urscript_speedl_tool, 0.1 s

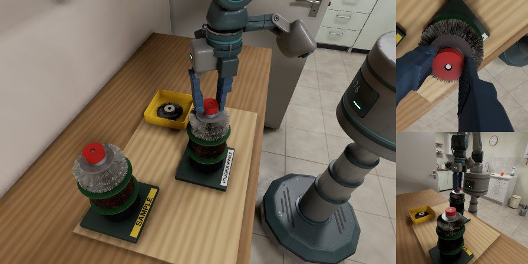R 49 341 401, 0 100 0, 97 -1 25, 34. Camera 1443, 1 74 67, 100 -1 0

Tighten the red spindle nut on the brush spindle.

speedl(in_tool([-0.036, -0.006, 0.000, 0.01, -0.02, 2.13]), a=5)
rq_move(255)
